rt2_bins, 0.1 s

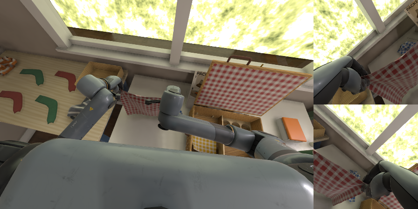R 417 -30 1067, 4 -5 -100, 99 -11 5, 0, tips 17 44 122, 24 54 125, 6 47 121, -14 42 56. L 444 244 1069, 5 4 -100, -99 11 -4, 0, tips 18 -48 120, 24 -56 125, 6 -48 121, -14 -43 56. Base. Head 6 63. Camera 113 6 1601, 45 5 -89, 10 -99 0

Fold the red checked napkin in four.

0 125 128 125 128 128 128 255 128 128 128 128 128 128 128 128 128 128 128 128 126 129 125 128 128 128 255 128 128 128 128 128 128 128 128 128 128 128 128 128 128 128 128 128
